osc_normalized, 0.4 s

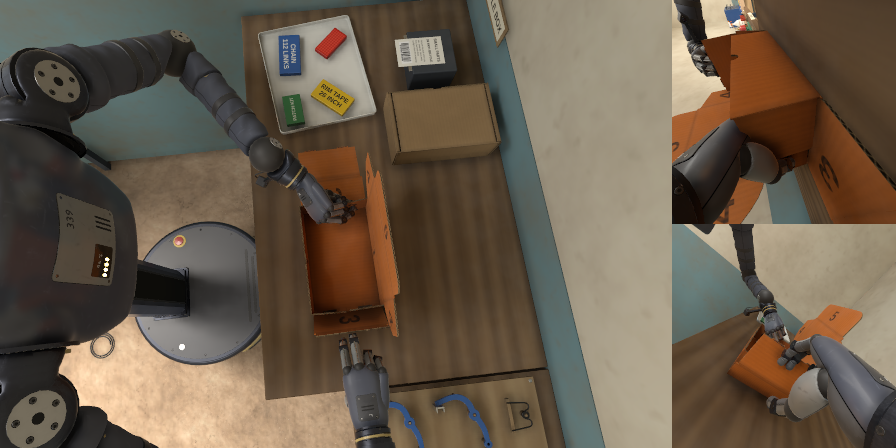R 496 -228 120, -1 50 -86, -3 86 50, 48, tips 15 16 124, 24 78 126, 6 79 126, -10 40 66, -21 39 60. L 534 89 38, 86 2 -51, -3 100 -1, 0, tips 15 -38 124, 24 -51 126, 6 -52 126, -10 -43 56, -22 -41 51. Base. Camera 474 -149 902, 3 23 -97, 99 -12 0

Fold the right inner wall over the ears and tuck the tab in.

[-0.010, 0.310, 0.064, -0.097, -0.014, 0.001, 0.01, 0.000, 0.000, 0.000, 0.000, 0.000, 0.000, 0.007, -0.006, -0.007, 0.000, 0.000, 0.000, 0.000, 0.000, 0.000, 0.000, 0.000, 0.000, 0.000, 0.000, 0.000, 1.00, 0.000, 0.000, 0.000, 0.000, 0.000, 0.000, 0.000, 0.000, 0.000, 0.000, 0.000, 0.000, 0.000, 0.000, 0.000, 0.000, 0.000, 0.000]
